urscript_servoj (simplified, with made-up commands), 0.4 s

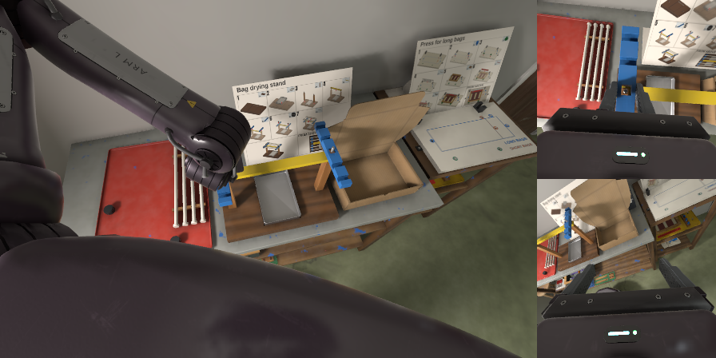R joints 71 132 -88 110 -34 44 -105, 319 -525 404, 64 42 -64, 33 -91 -26, 110. L joints 110 36 -132 135 -79 -38 39, 403 237 290, 50 29 -82, 49 -87 0, 30. Torso joints 911. Base. Head 17 60. Camera 117 18 805, 47 15 -87, 30 -96 0
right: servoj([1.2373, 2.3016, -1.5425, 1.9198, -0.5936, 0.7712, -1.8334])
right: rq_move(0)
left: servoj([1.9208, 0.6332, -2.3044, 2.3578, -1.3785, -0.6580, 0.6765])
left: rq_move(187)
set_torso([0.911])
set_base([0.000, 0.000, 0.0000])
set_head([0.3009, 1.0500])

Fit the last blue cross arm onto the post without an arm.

left: servoj([1.9042, 0.6260, -2.3229, 2.3348, -1.3455, -0.6703, 0.6545])
left: rq_move(255)
set_head([0.2996, 1.0499])
